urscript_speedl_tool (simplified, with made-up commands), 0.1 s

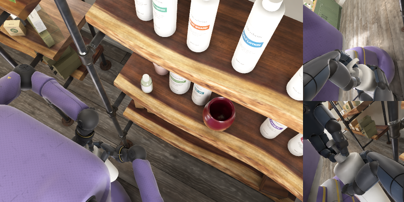R -288 1266 247, -80 36 -49, -38 34 86, 59, tips 17 4 106, 26 78 107, 7 78 107. L -298 1200 269, 28 92 -28, 94 -20 28, 21, tips 16 -21 105, 26 -58 106, 7 -58 106. Camera 1879, -4 93 36, 100 4 0

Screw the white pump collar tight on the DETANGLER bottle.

right: speedl(in_tool([0.000, 0.000, 0.000, 0.00, 0.00, 0.00]), a=5)
right: rq_move(121)
right: set_thumb([0.000, 0.000, 0.000])
right: set_index([0.000, 0.000, 0.000])
right: set_middle([0.000, 0.000, 0.000])
left: speedl(in_tool([-0.003, 0.003, 0.000, 0.01, -0.03, 0.27]), a=5)
left: rq_move(237)
left: set_thumb([0.000, 0.000, 0.000])
left: set_index([0.000, 0.000, 0.000])
left: set_middle([0.000, 0.000, 0.000])
